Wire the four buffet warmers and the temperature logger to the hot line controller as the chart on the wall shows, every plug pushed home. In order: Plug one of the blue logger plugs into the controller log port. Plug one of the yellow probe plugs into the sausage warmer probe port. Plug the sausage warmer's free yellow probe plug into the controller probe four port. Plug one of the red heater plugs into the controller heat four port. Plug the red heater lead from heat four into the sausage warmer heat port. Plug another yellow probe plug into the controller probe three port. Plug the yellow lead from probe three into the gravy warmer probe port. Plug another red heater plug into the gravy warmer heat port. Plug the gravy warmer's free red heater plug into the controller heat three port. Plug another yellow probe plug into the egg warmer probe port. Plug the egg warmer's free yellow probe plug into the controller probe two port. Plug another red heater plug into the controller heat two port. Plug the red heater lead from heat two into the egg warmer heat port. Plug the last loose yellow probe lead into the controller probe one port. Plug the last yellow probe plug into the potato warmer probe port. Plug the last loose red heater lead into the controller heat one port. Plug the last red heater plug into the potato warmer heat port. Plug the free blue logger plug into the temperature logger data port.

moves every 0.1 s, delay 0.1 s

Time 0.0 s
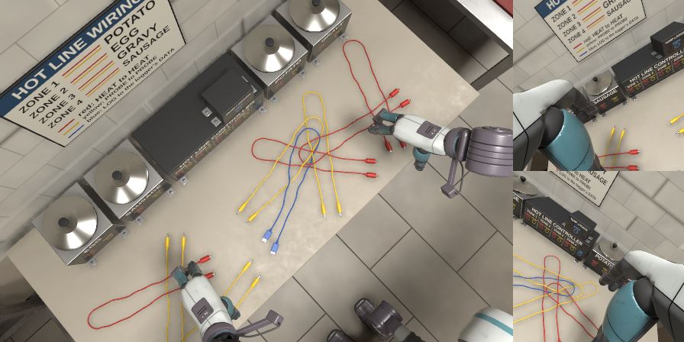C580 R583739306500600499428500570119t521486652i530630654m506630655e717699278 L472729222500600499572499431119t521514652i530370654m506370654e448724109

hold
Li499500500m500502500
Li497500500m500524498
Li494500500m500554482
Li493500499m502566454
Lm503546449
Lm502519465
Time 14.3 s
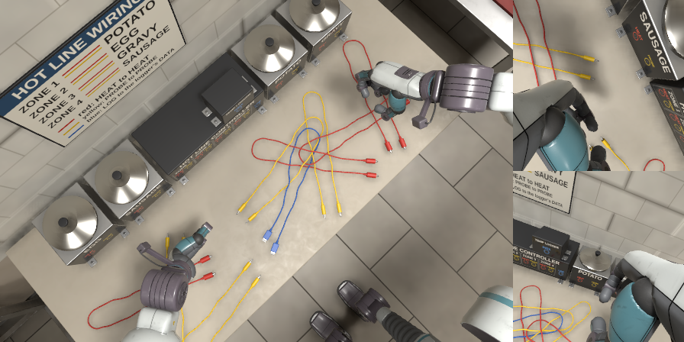C580 R566736331484597484442504581014t524534634i526582635m508554593e704680296 L462774258555545570539412526013t524466633i526417635m508446593e436710114

R475540480495501504500e486544512
R471540476495499504500e483543512
R465537471496498505500e479540513
R462536467496497504500e474540514
R462531465496496503500e469533515
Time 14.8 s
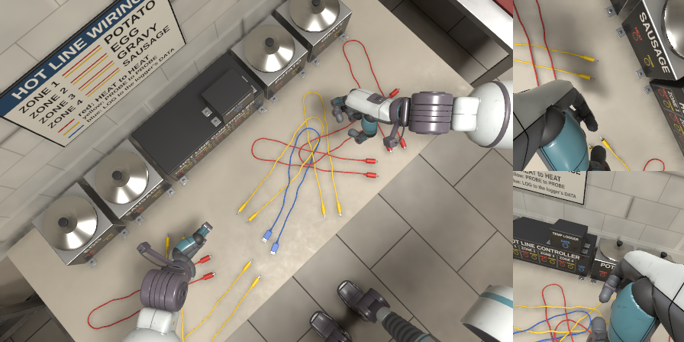C580 R552755320477594476441506581014t524534634i526582635m508554593e697702302 L462773258555545570540412525013t524466633i526417635m508446593e436710114

R460527462497495503500e467530515
R460524459497495504500e465527514
R460521456498495504500e464524514
R462519455498494503500e462520514
R463515455499493503500e461516513
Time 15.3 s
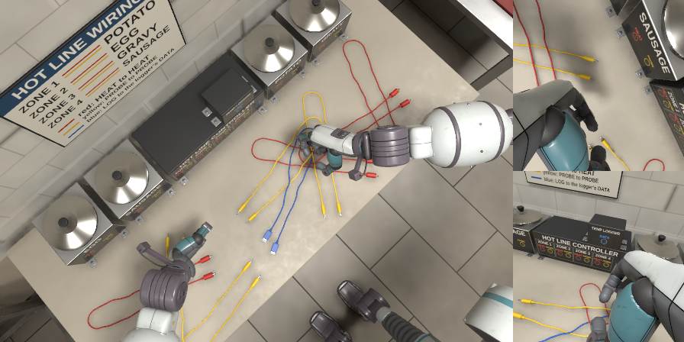C580 R532769300474591469435507575014t524534634i526582635m508554593e680717310 L462774258555545570539412526013t524466633i526417635m508446593e436710114

R466514456500493502500e461513512
R470512457500493502500e462510511
R473510459501493502500e463507510
R476509461501493502500e465504509
R479506463501493502500e467501508
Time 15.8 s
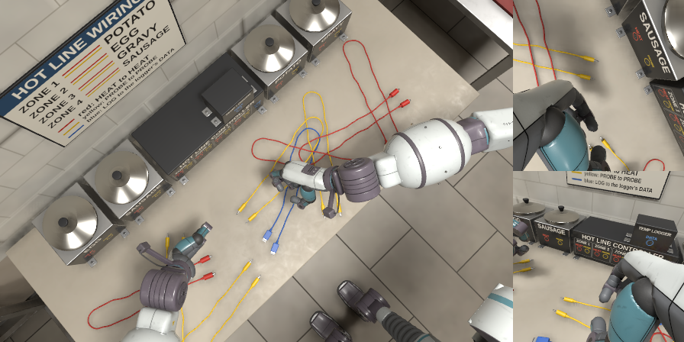C580 R515776278475590465425505566014t524534634i526582635m508554593e660724316 L462774258555545570539412526013t524466633i526417635m508446593e436710114

R483506466501493501500e469500507
R486506470501494501500e472499506
R488505474501495501500e475497505
R491504478501496501500e479497504
R493502482502496501500e482497503
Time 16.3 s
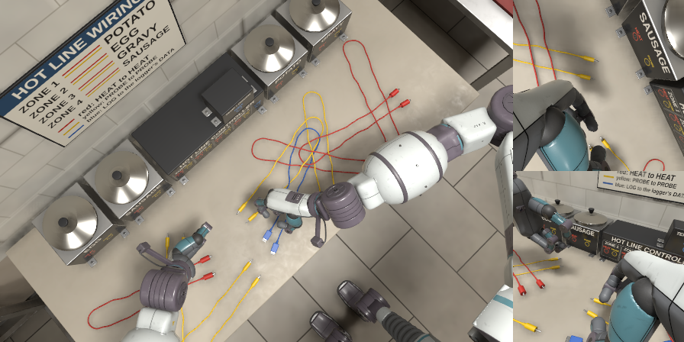C580 R506779260477591465418501557014t524534634i526582635m508554593e642723320 L462774258555545570539412525013t524466633i526417635m508446593e436710114

R495503486e486497502
R496502489501498500500e489497502
R498501493
R499501497500499500500
hold
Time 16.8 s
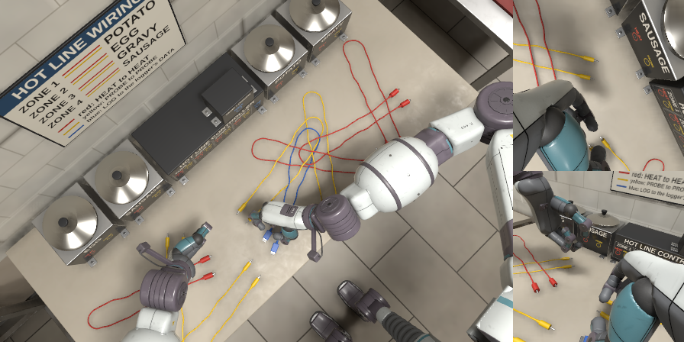C580 R504780254478591466416500554014t524534634i526582635m508554593e637722321 L462774258555545570539412525013t524466633i526417635m508446593e436710114

hold
hold
R503511503t500499500i500502500 L504504508
R507525507501500501500 L509508519
R513544514501500502500i500501500 L517516535
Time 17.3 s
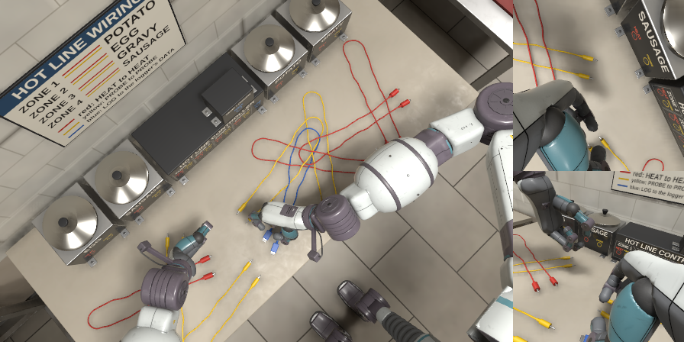C580 R505783255478591466416500554015t524534633i526583635m508554593e638723320 L463774260555545570539412525013t524466633i526417635m508446593e436710115

R516555518501500503500 L523520549
R515551516501500503500e524516491 L528525558
R511536511501500503500e516511494 L529525561
R505518506 L528525558
L526524553e513516557
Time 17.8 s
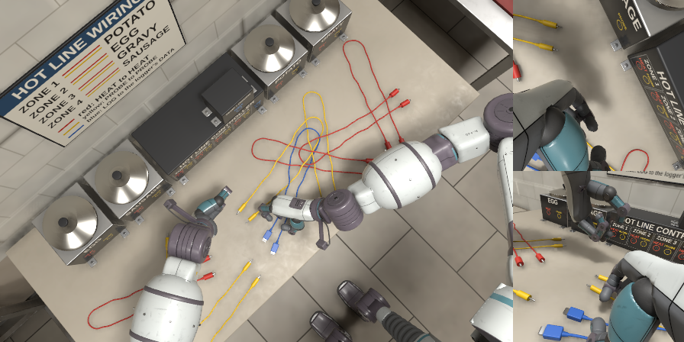C580 R511804262474591468416495554015t524533634i526584635m508554593e648730316 L476785286556545570539412525013t524466633i526417635m508446593e438718140

L520517542e512510544
L513511528e509506529
L506507513
hold
hold
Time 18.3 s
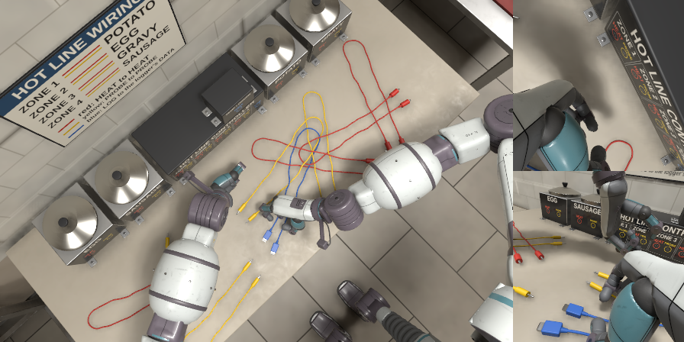C580 R511805262474591468416495554015t524533634i526584635m508554593e649731316 L483792302556545570539412525013t524466633i526417635m508446593e443724160

R500500500
R500501500
R498502498
R495504494
R490507489500499500500
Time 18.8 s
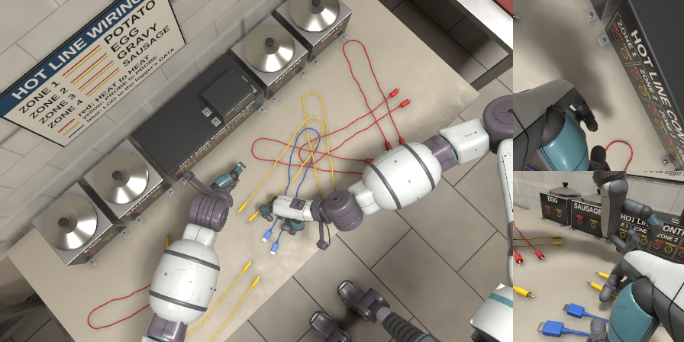C580 R510805261474591468416495554015t524533634i526584635m508554593e649732316 L483792302555545570540412525013t524466633i526417635m508446593e443724160

R486510485
R486513485501499500500
R489514488t500502500i500498500
R494513493t500505500i500495500
R498512497500500500500
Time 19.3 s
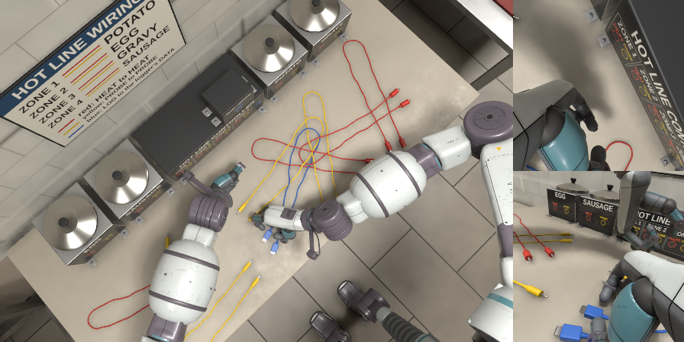C580 R504811255475591468415495552014t524534634i526583635m508554593e641738315 L483792302555545570540412525013t524466633i526417635m508446593e443724160

R500509499i501495500
R500506500e502507496
R500506501i500498500
R499506501t499501501
Rt499496501
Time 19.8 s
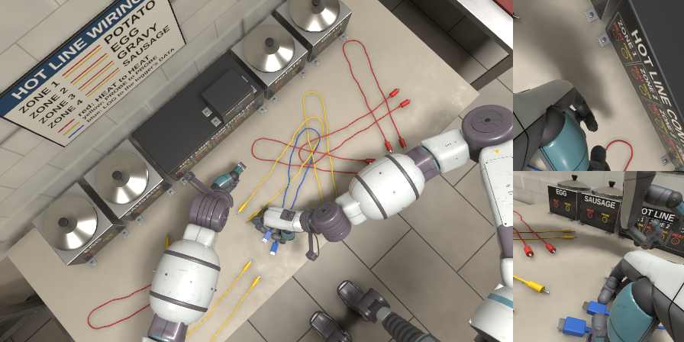C580 R505813254475591468415495552006t525539632i526577635m508554593e640741313 L483792301555545570540412525013t524466633i526417635m508446593e443724160

Rt499503500i501494498m500500498
Rt500509497i502488495m500499496
Rt501515495i503484492
Rt501516494i503484492m500500496
Rm500500496
Rt501517494m500500496
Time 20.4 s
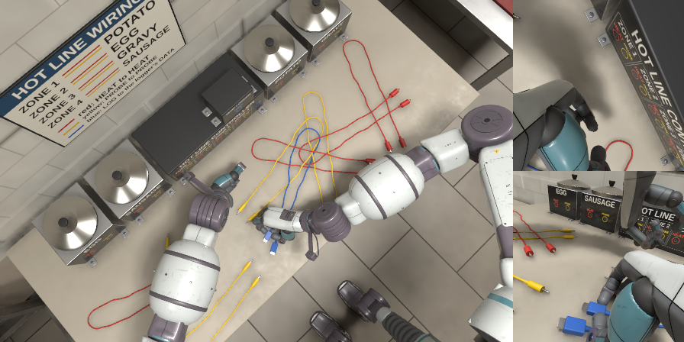C580 R504814254475591468415495552003t525540631i527573634m508553589e640741313 L483792301555545570540412525013t524466633i526417635m508446593e443724160

Ri503483491m500500496
Rt501517493m500500496
R499503501
R499501501t501518493m500500497
R499496501
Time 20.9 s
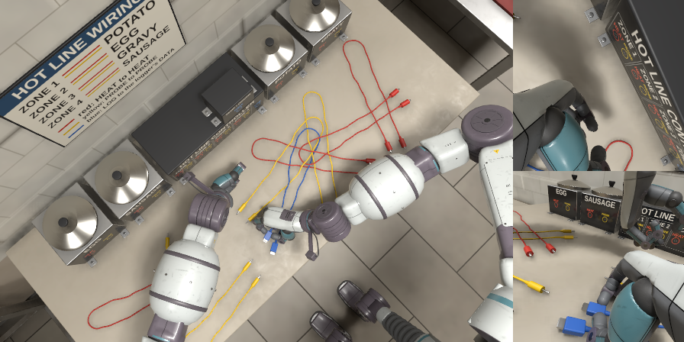C580 R504813254475591468415495552003t525540632i527573635m509554582e640741313 L483792301555545570540412525013t524466633i526417635m508446593e443724160

R499489501i504482490m500501498
R500478505500503500500t502517493i504483491
R501469509500506500500t502513495i503486493m500501498
R503459516500511500500t501508497i500490495m500501498
R503451523501515500500m500501498
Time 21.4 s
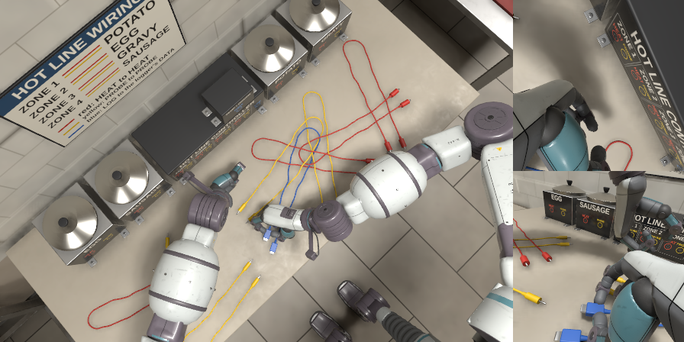C580 R504806256474591469417495556003t524541633i533573636m509555579e641738314 L483792302555545570540412525013t524466633i526417635m508446593e443724160

R504448528501518499500t501510496i500489494m500501500
R503449530500520499500t502512495i503487493e499480508
R503454534500523499500t502514494i503485492 L500501500
R504459539501525499500t502516493i502484491
R505466542501527498500t502517492i502482489
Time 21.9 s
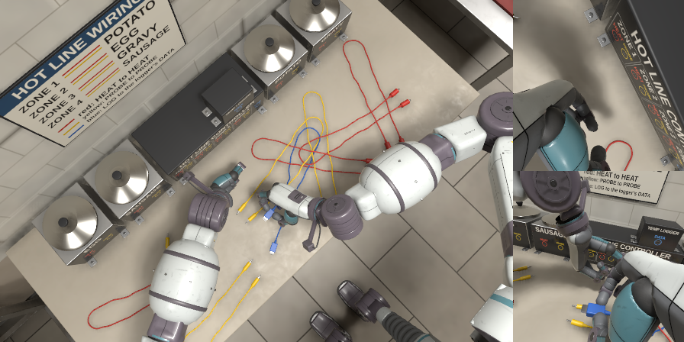C580 R506781271465591479439495579004t524541633i528573636m508556578e643730318 L483792302555545570540412525013t524466633i526417635m508446593e443724160

R504472544501528498500t503518491i504481488
R504480544500529498500
R503487544501530498500i500482489
R503494544501530498500
R503501544501530498500e477500501
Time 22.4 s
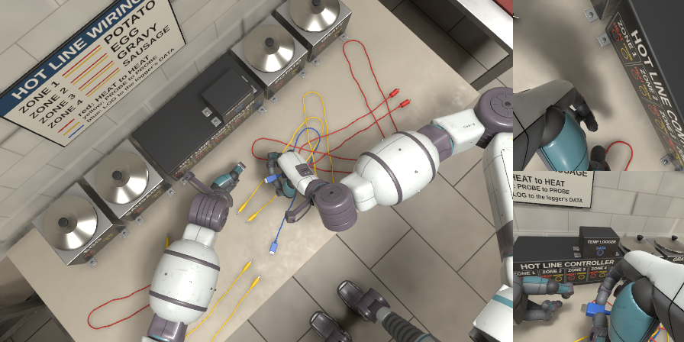C580 R508768293461592497483496599003t524541633i530573636m508556578e638727319 L483792302555545570540412525013t524466633i526417635m508446593e443724160

R503508545500529498500e477489504
R502514545500529498500e475479507
R502523544500529498500e473476507
R502529542500528498500e471477506
R502537540500526498500e471480504
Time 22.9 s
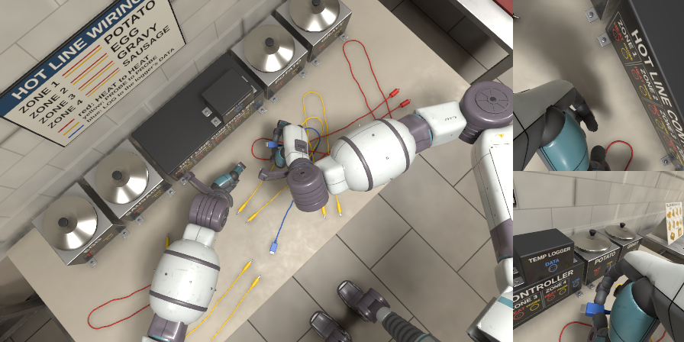C580 R510773316466593515533497594003t524541633i532573636m508556578e627721321 L483792302555545570540412525013t524466633i526417635m508446593e443724160

R502544536500524499500e470483502
R501546534500521499500e469487500
R500546531500519499500e472500497
R496540528499514499500
R492530524500509499500
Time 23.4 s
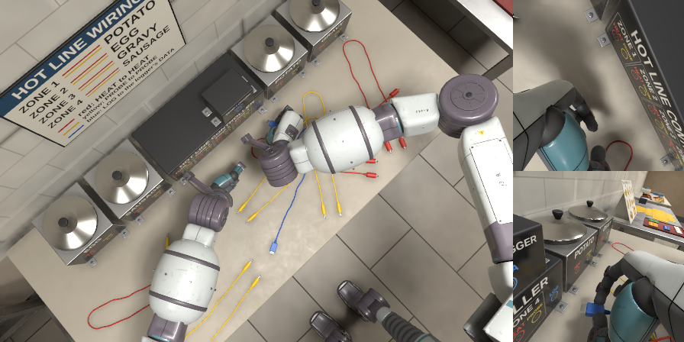C580 R511794335476594526567497574003t524541633i532572636m508556578e612715322 L483793302555545570540412525013t524466633i526417635m508446593e443724160

R491517518500505500500
R492508510
R496501505
Rt502515493i498485491
Rt502511496i498489494m500500499
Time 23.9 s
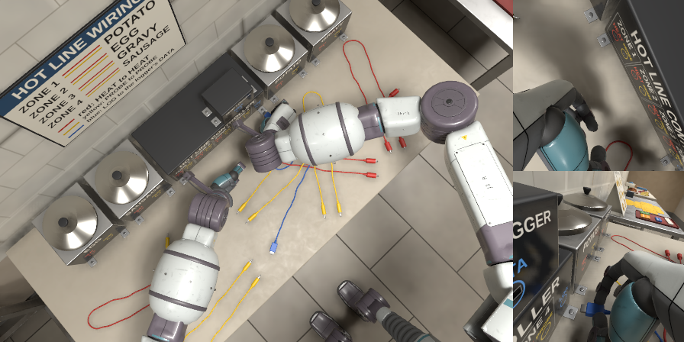C580 R507803344479594528574497567003t524541633i532572636m508556578e606719320 L483792302555545570540412525013t524466633i526417635m508446593e443724160

Rt502508497i499491495
hold
hold
hold
R498500501501502501500
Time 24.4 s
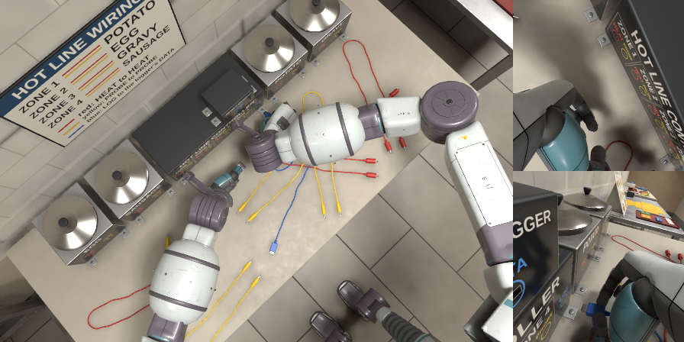C580 R507803344479594528574497567004t524540633i527573636m509556577e606719320 L483792302555545570540412525013t524466633i526417635m508446593e443724160

R495501503503504502500
R492501506504505502500
R492501508504505502500
R493501507502504502500
R495501505501502501500
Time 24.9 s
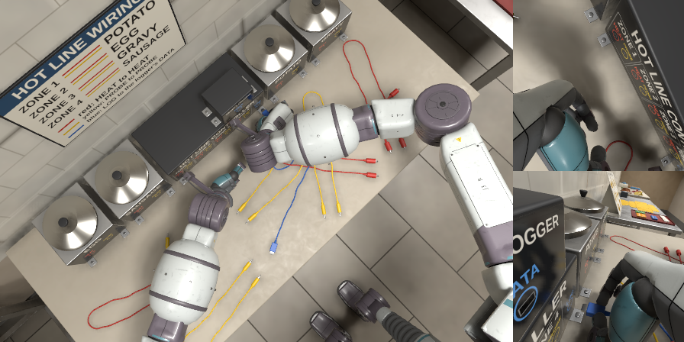C580 R505803346478592533578496562004t525540633i527573636m509556577e602720319 L483792302555545570540412525013t524466633i526417635m508446593e443724160

R497500503
hold
hold
hold
R500500501500500501500t500509497m500500501
R499500503500499501500
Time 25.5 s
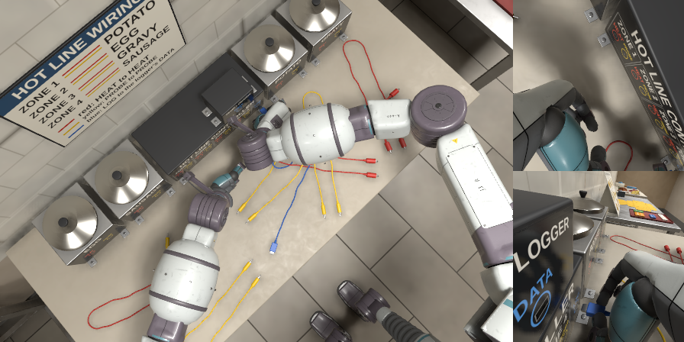C580 R503803347478591534579496561004t524540633i527573636m509556577e601721319 L483792302555545570540412525013t524466633i526417635m508446593e443724160

R497500504
R495500505
R495500504
R497500502
R499500501
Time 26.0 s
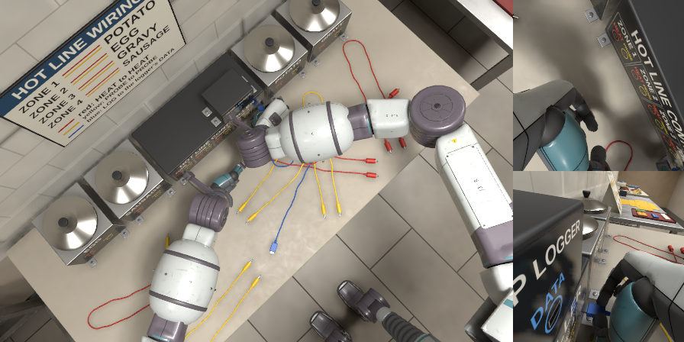C580 R502804349477591534579497562004t523540633i527573636m508556578e600721318 L483792302555545570540412525013t524466633i526417635m508446593e443724160

R499500502t501509496i501489494
R499500503
Rt502511495i503488493
R497500502t503513494i503486492
R496500502t503515494i503484491
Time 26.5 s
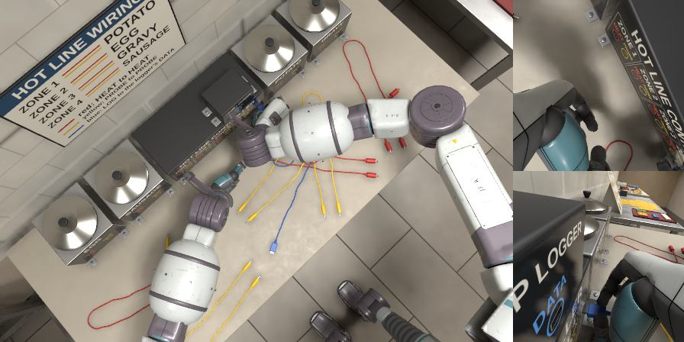C580 R502803350477591534579497562004t522541633i527573636m508556578e600721318 L483792302555545570540412525013t524466633i526417635m508446593e443724160

R496500503t503516493i503483490
R496500504t504518492i504481488
R495500504
R495500504500501500500i499482489
R495501504
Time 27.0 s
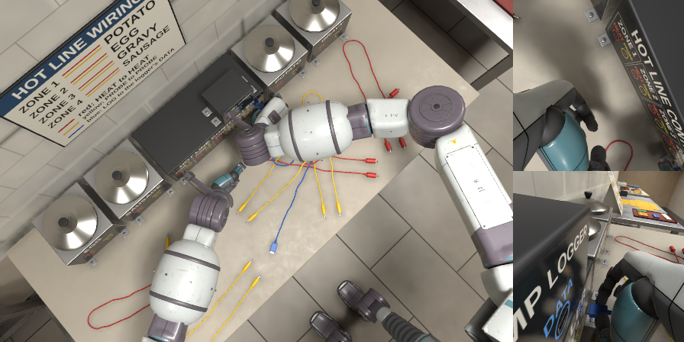C580 R501803351477591534579497561003t520541632i527574636m508556578e599720318 L483792301555545570540412525013t524466633i526417635m508446593e443724160

R495502504
R495501504
R495501504
hold
hold
R495501504
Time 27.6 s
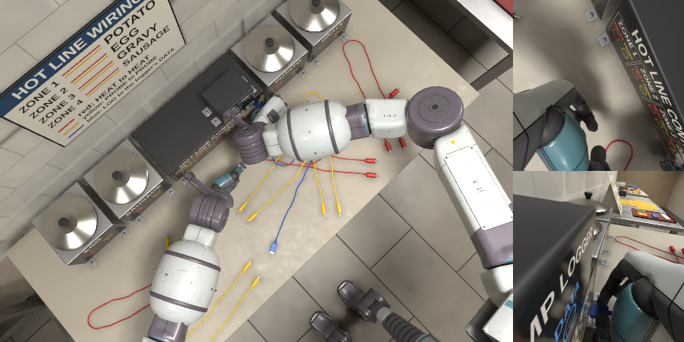C580 R500803351477591535579497561003t520541632i527574636m508556578e598721318 L483792301555545570540412525013t524466633i526417635m508446593e443724160

R495500504
hold
R494501503
hold
R495502503
R495502504
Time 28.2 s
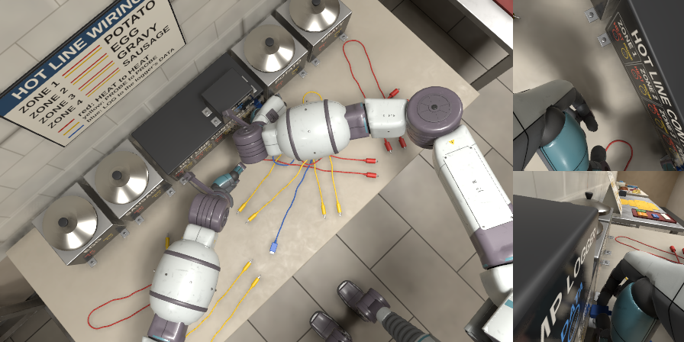C580 R500803352477591535579497561003t520542632i527574636m508556578e598721318 L483792301555545570540412525013t524466633i526417635m508446593e443724160

R496502505
hold
R496501504
R496500504
R495500504
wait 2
Rt503509496i502490495
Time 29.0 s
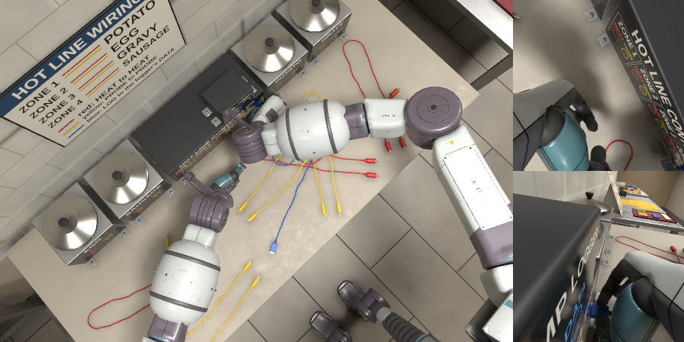C580 R499803352477591535579497561003t519541632i527574636m508556578e598721318 L483792301555545570540412525013t524466633i526417635m508446593e443724160

R497500503t501500500i500499500
R498500502t500499500i500501500
R500501500
R501500498t501499500i500501500
R503498496t501499500
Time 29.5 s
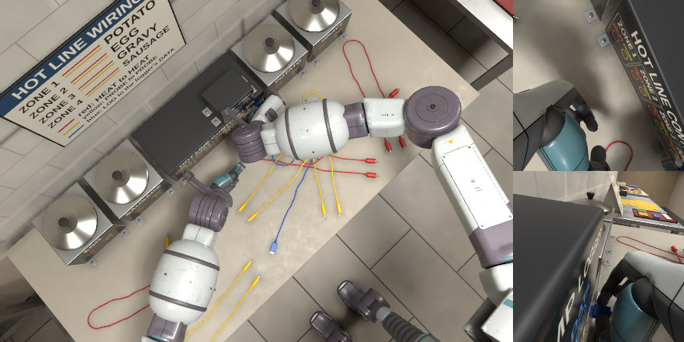C580 R499803352477591534579497561006t519540632i526575637m508556578e597720318 L483793302555545570539412525013t524466633i526417635m508446593e443724160

R506490493t500495500i499505499m500500501
R508484491t502490502i499510498m500499506
R507482491t503493501i499508499m500500507
R506486493t504497500i500503499m500500507
R503492496t502501500m500500507
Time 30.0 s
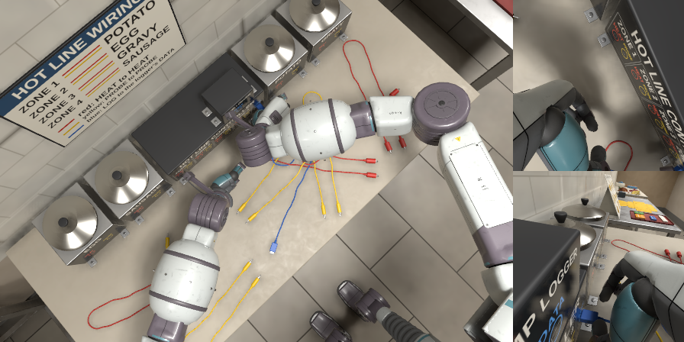C580 R502796348477591535579497561018t523531633i525584635m508556585e602718320 L483792302555545570540412525013t524466633i526417635m508446593e443724160

Rt501501500i500499500m500499506
Rm500499505
hold
R500500499500499500500t501501500i500499500 L499499499
R500499494500495501500t501500500 L493498494
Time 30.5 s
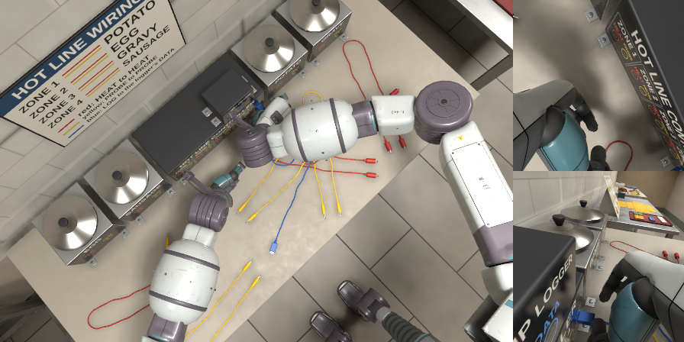C580 R503796348477591534579497561016t524532633i526583635m508554592e602717320 L483793302555545570539412525013t524466633i526417635m508446593e443724160

R499499487499490501500t501505498i501495498m500500499 L485497486
R498498476499481501500t500501500i500499500m500500501 L472495473
R496497467498474501500t500502500i500499500m500500501 L461493462
R496498460498469502500t500506498i501494498m500500498 L453493455
R495499459497466502500t500501500i500500501m500501500 L451494453e491489450
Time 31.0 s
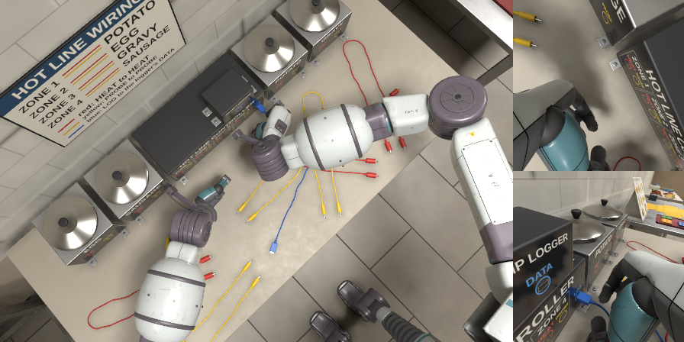C580 R501795337467591524558499582012t524535633i526581635m508554593e609715321 L470790290555545570540412526013t524466633i526417635m508446593e440722149

R495502459497465502500t500503499i500497499m500500499 L451497452e494489451
R494503460497465501500t499497502i499503502m500500501 L450497453e496491452
R494505459496465501500t500498501m500500501 L450499453e499493455
R494506458496465501500m500500501 L449501452e500494457
R493505459496465501500t500499500i500501500e519491502 L449499453e502493460
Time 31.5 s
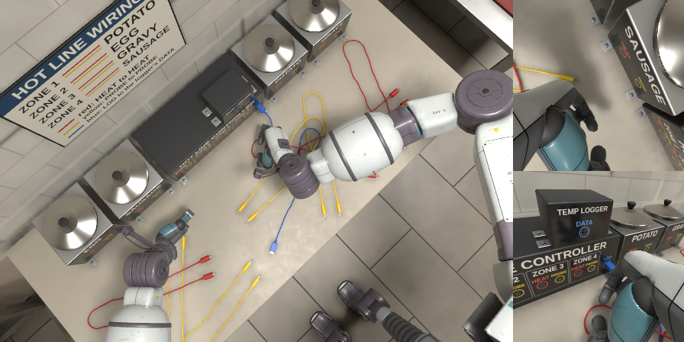C580 R498797315460592497501504600011t524536633i526580636m509555593e622712323 L445789266555545570539412526013t524466633i526417635m508446593e437718125

R493508458496465500500e513492501 L450502452e503495463
R492507459496465500500e507491501 L450503453e504496466
R492510459497466499500e501492501 L449505453e505496470
R491512460497467499500e493492501 L452507455e505498474
R490511463497469499500e487490501 L455506459e504498479
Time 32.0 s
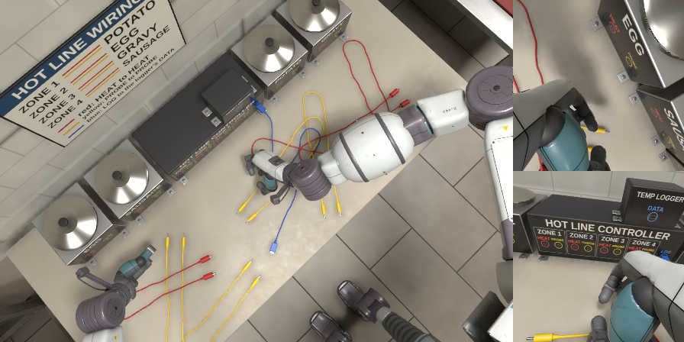C580 R495801292472591471445509583012t524536633i526581635m509554593e627708324 L419790242555545570539412525013t524466633i526417635m508446593e439715106

R493510471497476499500e486491501 L466507468
R495506481498484500500e489492501 L477504479
R498502491499491500500e493494500 L490500491
L497501497500500501500
R500499501499500500500
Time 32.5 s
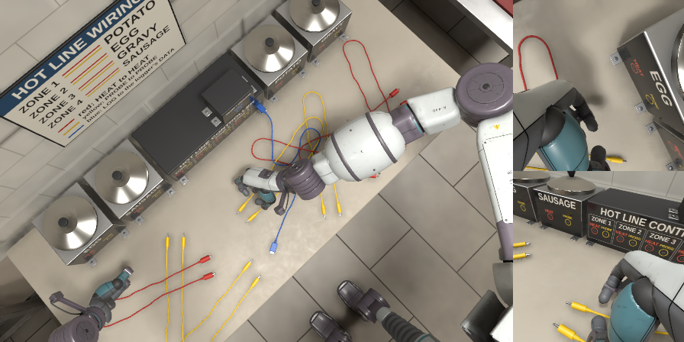C580 R492804281484591462422512561012t524536633i526581635m509554593e621704324 L406792230555545570540412525013t524466633i526417635m508446593e440715099

L501501500
hold
hold
hold
R499500500
hold
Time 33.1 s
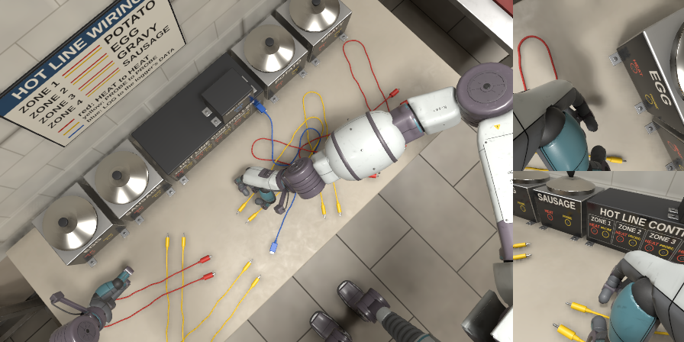C580 R492805281483591461422512562012t524536633i526581635m509554593e621704324 L406792230555545570540412525013t524466633i526417635m508446593e440715099

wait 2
R497502497
R493505494
R487511489500501500500
R484515487t500502500i500498500
R486517489501501500500t500505500i501495500
